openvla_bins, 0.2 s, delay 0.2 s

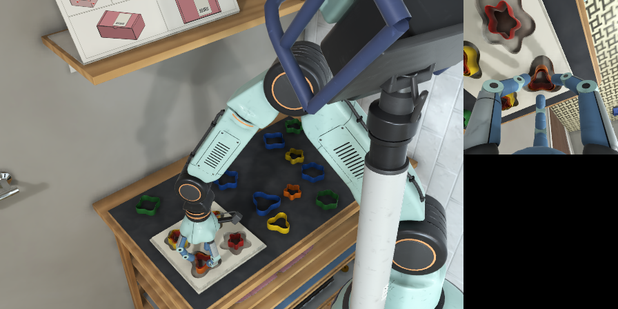R -73 253 1144, 3 78 63, -34 60 -72, 40, tips 0 -28 147, 24 14 146, -25 14 147. Base. Camera 1823, -3 -79 -62

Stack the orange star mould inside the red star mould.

145 113 139 128 140 138 99 128 128 128 128 128 128 128 128 128 128 128 128
